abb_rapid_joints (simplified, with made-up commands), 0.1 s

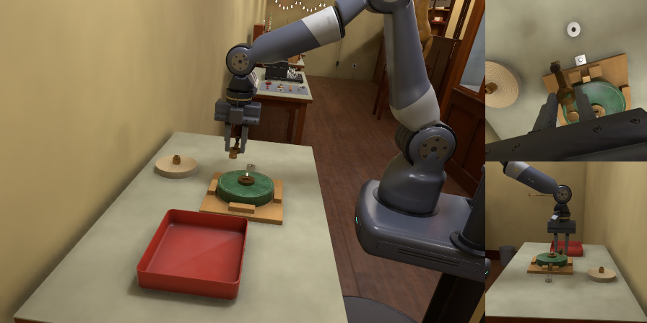R joints -11 33 83 1 64 -91, 515 90 102, 0 1 -100, -98 -20 0, 29. Torso joints 481. Base. Camera 277 889 440, 24 -88 -41, -95 -29 8
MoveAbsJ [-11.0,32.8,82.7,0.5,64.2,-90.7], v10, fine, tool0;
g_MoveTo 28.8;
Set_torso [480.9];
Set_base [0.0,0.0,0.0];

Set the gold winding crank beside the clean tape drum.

MoveAbsJ [-5.8,37.2,78.4,0.2,63.9,-95.8], v400, fine, tool0;
g_MoveTo 0.1;
